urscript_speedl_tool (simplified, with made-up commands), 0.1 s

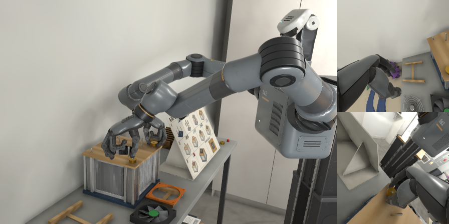R -29 503 1221, 0 100 0, 99 0 -11, 23, tips 17 26 124, 25 65 125, 6 66 125, -13 40 66. L -117 414 897, 0 100 0, 100 0 9, 44, tips 17 -16 124, 26 -77 125, 6 -77 124, -13 -40 67. Base. Camera 697, 2 29 96, 100 -6 0

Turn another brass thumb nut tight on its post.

right: speedl(in_tool([0.000, 0.000, 0.000, 0.01, 0.00, 0.07]), a=5)
right: rq_move(241)
right: set_thumb([0.010, 0.055, -0.031])
right: set_index([0.000, -0.033, -0.011])
right: set_middle([0.000, -0.028, -0.007])
right: set_ring([0.000, 0.000, 0.000])
left: speedl(in_tool([0.000, 0.000, 0.000, 0.00, 0.00, 0.00]), a=5)
left: rq_move(137)
left: set_thumb([0.000, 0.000, 0.000])
left: set_index([0.000, 0.000, 0.000])
left: set_middle([0.000, 0.000, 0.000])
left: set_ring([0.000, 0.000, 0.000])
set_base([0.000, 0.000, 0.00])
